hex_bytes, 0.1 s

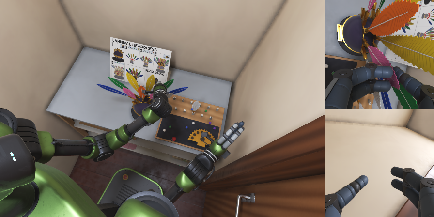R 280 671 237, 51 -71 49, -51 -71 -49, 38, tips 0 -28 145, 12 27 147, -12 27 147. L -33 930 522, -16 88 45, 11 -43 89, 2, tips 0 28 146, 12 9 125, -12 9 124. Base. Camera 2022, 0 91 42, 100 0 0

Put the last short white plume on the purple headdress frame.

800800800800800800B3D8008008008008008008008008007D382179F800800800AB78007F17FB8007AE82C8007AC82E800800800
